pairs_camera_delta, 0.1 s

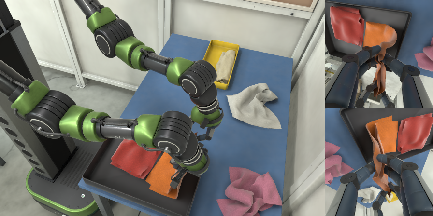R 65 175 767, -8 37 92, -85 -52 13, 0, tips 0 -5 146, 12 5 146, -12 6 147. L 97 95 833, -27 64 72, 91 41 -3, 0, tips 0 8 146, 12 -4 148, -12 -5 147. Base. Camera 892, 0 -66 -75

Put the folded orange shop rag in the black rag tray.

R: position x=+13 y=+16 z=+7 rotation rx=-0.9 ry=+1.5 rz=-0.7 thumb thumb_x=+0 thumb_y=+24 thumb_z=-14 index index_x=+0 index_y=-16 index_z=-8 middle middle_x=+0 middle_y=-18 middle_z=-9 | L: position x=+18 y=+17 z=+7 rotation rx=-1.0 ry=+2.5 rz=-0.9 thumb thumb_x=+0 thumb_y=-24 thumb_z=-14 index index_x=+0 index_y=+20 index_z=-11 middle middle_x=+0 middle_y=+20 middle_z=-10 | base forward=+0 left=+0 turn_left=+0.0
